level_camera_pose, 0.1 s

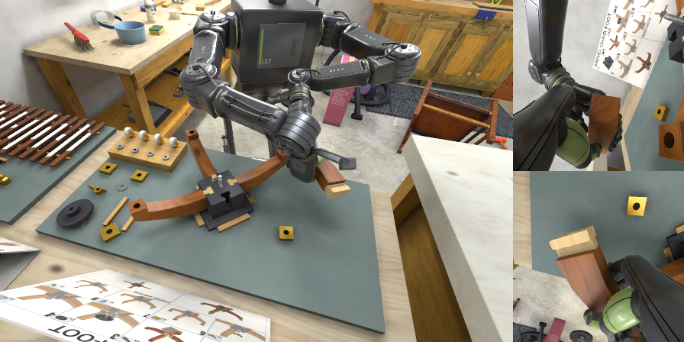R 201 432 467, 58 34 74, -21 94 -27, 38, tips 16 24 125, 21 78 126, 4 77 125, -13 75 121, -27 71 109. L 153 427 500, 34 69 -64, 51 43 74, 27, tips -2 -26 121, 27 -63 124, 7 -72 126, -13 -61 119, -27 -87 110. Base. Camera 1385, 5 72 69, 100 -7 0
R550608367558534574479594473038t500500500i500500500m500500500r500500500l500500500 L538607375534569436551543574027t500500500i500500500m500500500r500500500l500500500 B500500500

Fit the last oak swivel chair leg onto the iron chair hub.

R550608367558534574479594473025t500507498i500495500m500499499r500499500l500501500 L538607375534569436551543574013t522449473i493521491m498523491r501501501l500499500
